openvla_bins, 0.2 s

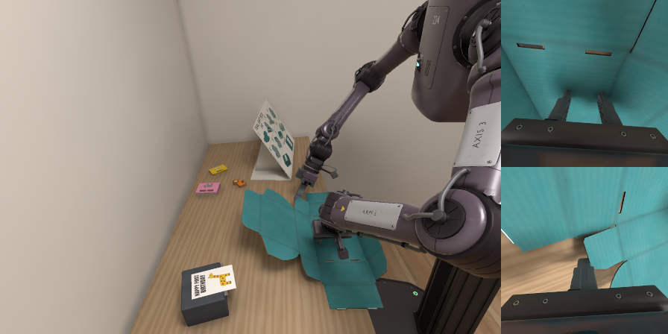R 184 122 1028, -39 90 19, -9 17 -98, 0. L 251 236 851, 12 56 82, -99 7 10, 44. Base. Camera 1494, -11 -86 -50

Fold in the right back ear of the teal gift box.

139 121 108 126 129 123 1 128 128 128 128 128 128 102 128 128 128
